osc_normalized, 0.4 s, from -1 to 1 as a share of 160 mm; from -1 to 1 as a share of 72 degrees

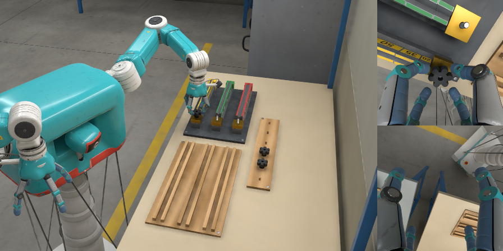R 375 -294 1145, 0 0 -100, 0 100 0, 126, tips 0 -73 123, 72 0 123, 0 72 123, -72 0 123. L 222 485 952, -1 0 -100, 100 7 -1, 46, tips 0 30 123, 30 0 123, 0 -30 123, -30 0 123. Base. Camera 1140 -657 1871, -53 63 -56, 77 64 0

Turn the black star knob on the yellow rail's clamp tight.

[0.000, 0.000, 0.000, 0.000, 0.000, 0.000, -1.00, 0.000, 0.000, 0.000, 0.000, 0.000, 0.000, 0.000, 0.000, 0.000, 0.000, 0.000, 0.000, 0.000, 0.000, 0.000, 0.008, -0.003, 0.632, 0.27, 0.000, 0.000, 0.000, 0.000, 0.000, 0.000, 0.000, 0.000, 0.000, 0.000, 0.000, 0.000, 0.000, 0.000, 0.000]
